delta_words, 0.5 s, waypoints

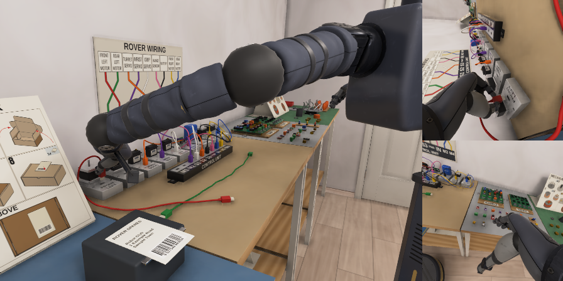R 594 161 1243, -24 94 -24, -72 0 70, 96, tips 15 -12 123, 21 106 124, 4 106 125, -13 107 122, -28 104 102. L -279 269 703, -67 66 35, -47 0 -88, 4, tips 16 -33 124, 16 -60 125, 6 -44 65, -10 -42 58, -22 -41 53. Base. Camera 335, 0 25 97, 100 -2 0

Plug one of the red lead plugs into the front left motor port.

R left 6 away 1 tipaway 0r500500500 L left 1 near 10 tipaway 0 close 4t500494498i501506498m500500500r500500499l501500499
